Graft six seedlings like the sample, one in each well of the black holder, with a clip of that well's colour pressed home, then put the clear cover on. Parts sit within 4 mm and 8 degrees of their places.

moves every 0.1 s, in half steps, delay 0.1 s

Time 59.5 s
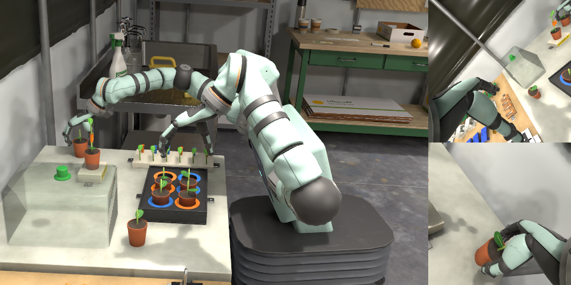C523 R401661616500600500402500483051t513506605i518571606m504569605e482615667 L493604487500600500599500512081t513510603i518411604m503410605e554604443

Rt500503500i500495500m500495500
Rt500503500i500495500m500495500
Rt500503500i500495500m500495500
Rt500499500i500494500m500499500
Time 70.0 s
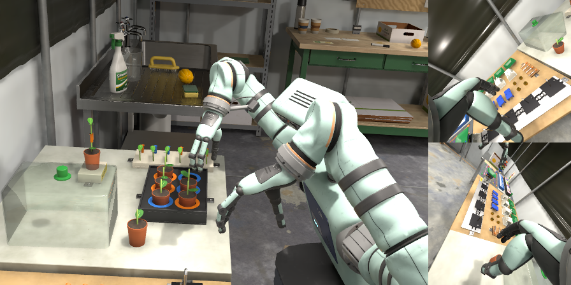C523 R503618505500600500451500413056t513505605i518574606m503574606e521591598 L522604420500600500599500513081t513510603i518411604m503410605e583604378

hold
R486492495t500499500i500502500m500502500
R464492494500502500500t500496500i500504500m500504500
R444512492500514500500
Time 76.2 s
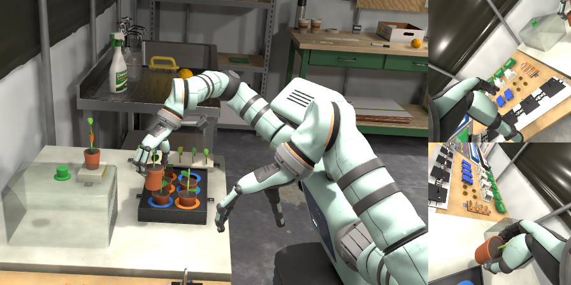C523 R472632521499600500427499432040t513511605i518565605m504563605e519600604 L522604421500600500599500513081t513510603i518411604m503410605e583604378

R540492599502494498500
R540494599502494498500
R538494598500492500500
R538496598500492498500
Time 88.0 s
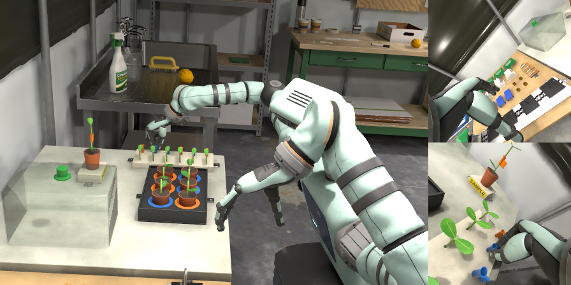C523 R462663621500600500400500500000t513531605i514543606m505537562e559615633 L522604421500600500599500513081t513510603i518411604m503410605e583604378

R504488498m500500497
R504472498
R503452492
R504434478
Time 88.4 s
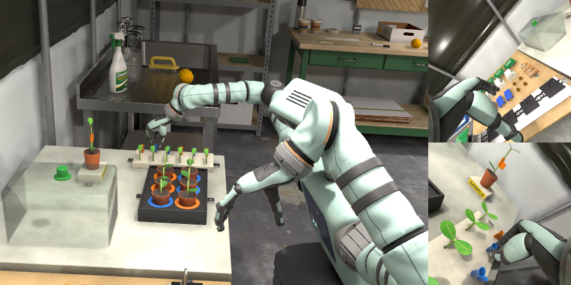C523 R463661621500600500400500500000t513531605i514543606m505537558e559614633 L522604421500600500599500513081t513510603i518411604m503410605e583604378

R509434455
R511444427500502500500
R515458409
R516472399
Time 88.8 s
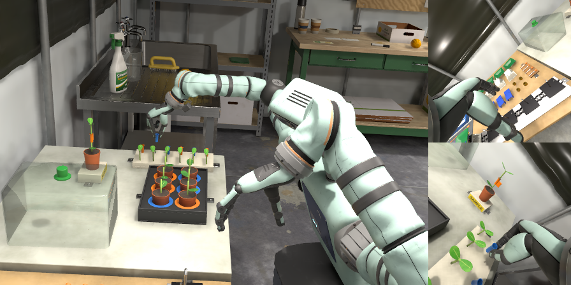C523 R464648611500600500400500500000t513531605i514543606m505537558e558614633 L522604421500600500599500513081t513510603i518411604m503410605e583604378

R516480397498502498500t501506498
R516484397t501507498i501495498m500500499
R516484397500502500500m500500498
R516484397t501508498i501494498
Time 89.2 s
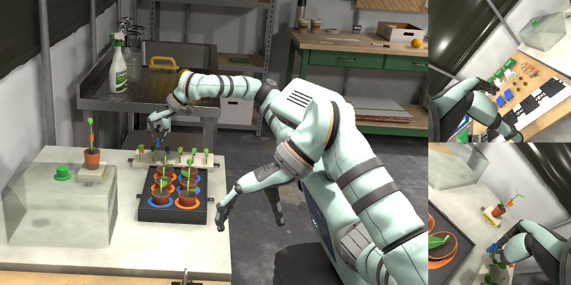C523 R467644588500600500400500502000t513531604i514543605m505537557e550613631 L522604421500600500599500513081t513510603i518411604m503410605e583604378

R518484397498502500500m500500498e441486470
R518482397i500496498
R516482399
R516484399500502500500
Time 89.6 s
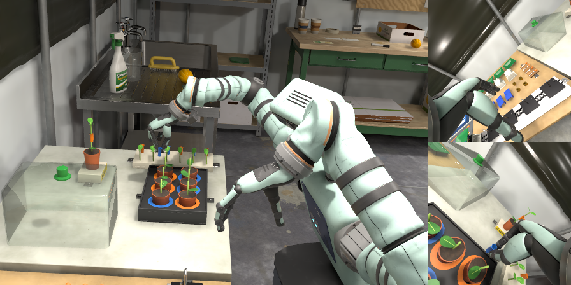C523 R470640565500600500400500503000t513530605i514542605m505537555e537610624 L522604421500600500599500513081t513510603i518411604m503410605e583604378

R516488401
R515492409498502500500
R513500429
R510508457
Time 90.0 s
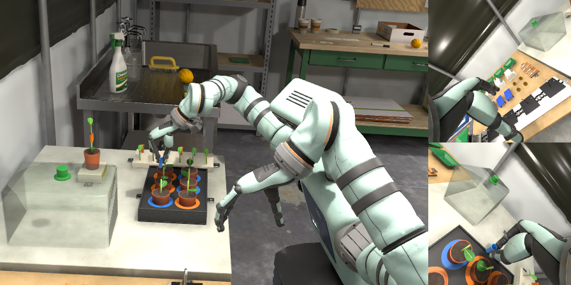C523 R473638544500600501400500505000t513530605i514542605m505537555e523606612 L522604421500600500599500513081t513510603i518411604m503410605e583604378

R506510481
Rt501508497i500498499
Rt501506498
R502498502m500500501
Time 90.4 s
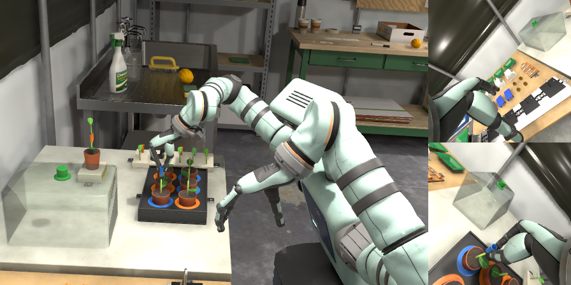C523 R474640537500600500400500505000t513530605i514542605m505537555e520605608 L522604421500600500599500513081t513510603i518411604m503410605e583604378

Rm500500502
hold
hold
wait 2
R504502504494500501500
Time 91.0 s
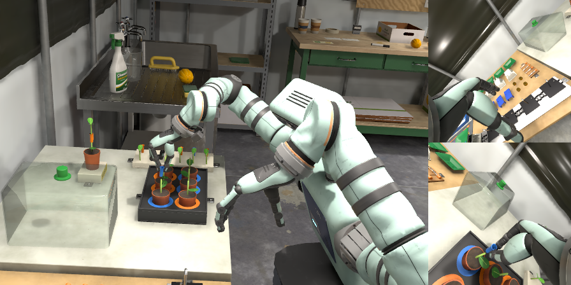C523 R474641537500600500400500505000t513530605i514542605m505537557e520605608 L522604421500600500599500513081t513510603i518411604m503410605e583604378

R505508507487500505500
R505510507
R504510504496500502500
R502510502
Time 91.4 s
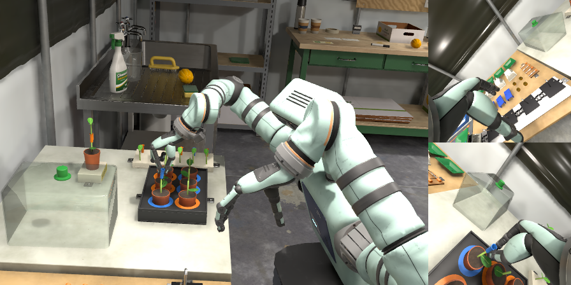C523 R475643538498600494400498505000t513530605i514542605m505537557e521607611 L522604421500600500599500513081t513510603i518411604m503410605e583604378

R502510500
hold
R502500502
hold
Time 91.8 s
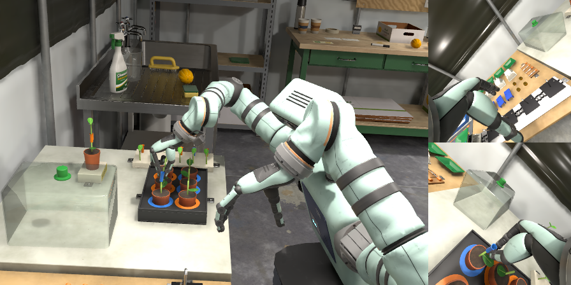C523 R475645538498600494400498505000t513530605i514542605m505537557e521608612 L522604421500600500599500513081t513510603i518411604m503410605e583604378

hold
R502500500t501509497
R502502500t502513496i501494498
R502504500t503517494i502490496m500500498
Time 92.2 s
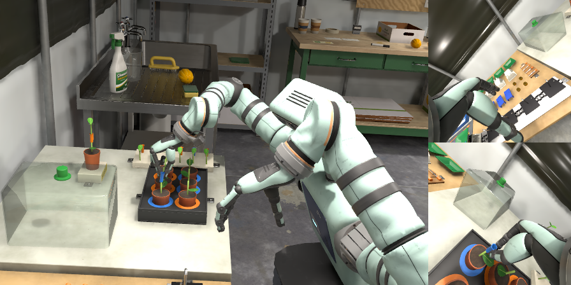C523 R475645538498600494400498505000t513530605i514542605m505537557e521608612 L522604421500600500599500513081t513510603i518411604m503410605e583604378

R502504500
R504504500t502515494m500500498
R502506502t503518493i502487494m500501498
R502508502t503519492i503482491
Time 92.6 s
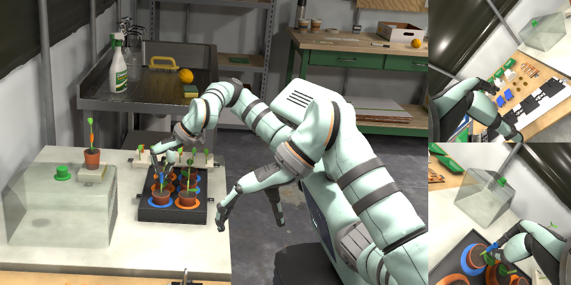C523 R475646538498600494400498505000t513533604i515544606m505537555e521609612 L522604421500600500599500513081t513510603i518411604m503410605e583604378

R502508500t504521490i504479489
R502508500t504523489i505476488m500500499
R502508500t505526487i506474486
Rt505526486i506473484
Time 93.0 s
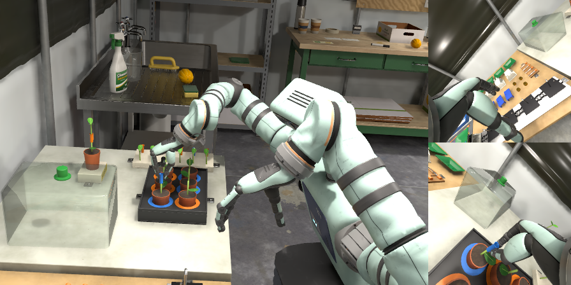C523 R475647538497600493400498505000t513534604i514543605m505538553e521609612 L522604421500600500599500513081t513510603i518411604m503410605e583604378

R500504502
R502498502
R502492500
hold
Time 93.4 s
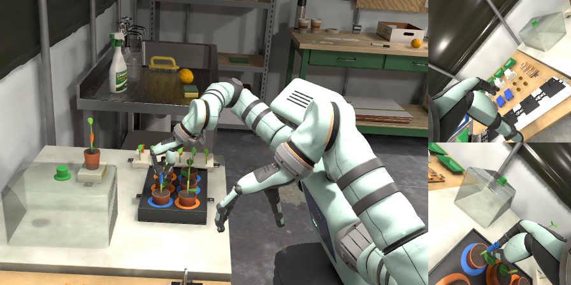C523 R475647538498600494400498505000t513533604i514543605m505538553e521609612 L522604421500600500599500513081t513510603i518411604m503410605e583604378

Rt505524488i505476487
Rt504517493i503483492
Rt503512495i502488495
R502494502t503511496i502489496
